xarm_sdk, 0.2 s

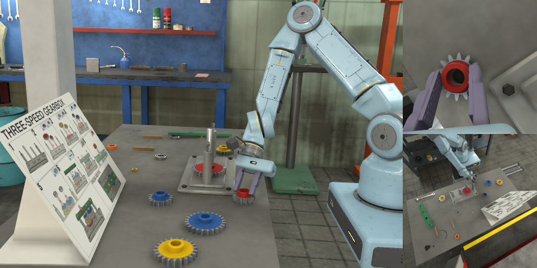R 441 -17 36, 29 57 -77, 89 -45 1, 33. Base. Camera 486 965 448, 6 -96 -26, -100 -7 2
arm.set_servo_cartesian([441.1, -16.8, 35.9, 179.5, -40.1, 63.6])
arm.set_gripper_position(391)
base.move(0.0, 0.0, 0.0)

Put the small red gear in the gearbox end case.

arm.set_servo_cartesian([444.9, -34.4, 66.9, 179.5, -40.1, 59.6])
arm.set_gripper_position(280)
